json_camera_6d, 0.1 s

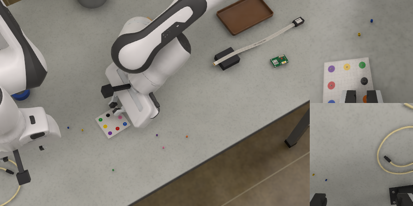R -319 118 1154, 2 46 89, -95 29 -13, 80. L -110 12 1335, -65 60 46, -47 -80 38, 12. Camera 1248, 2 -44 -90
{"right": {"position": [-0.319, 0.118, 1.154], "rotation": [0.323, 0.839, -0.437, -0.946, 0.295, -0.133], "gripper": 0.080}, "left": {"position": [-0.110, 0.012, 1.335], "rotation": [-0.597, -0.037, -0.802, -0.466, -0.797, 0.384], "gripper": 0.012}}

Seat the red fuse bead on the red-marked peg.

{"right": {"position": [-0.319, 0.117, 1.154], "rotation": [0.323, 0.839, -0.437, -0.946, 0.295, -0.134], "gripper": 0.080}, "left": {"position": [-0.074, 0.002, 1.339], "rotation": [-0.590, -0.018, -0.807, -0.490, -0.787, 0.376], "gripper": 0.012}}
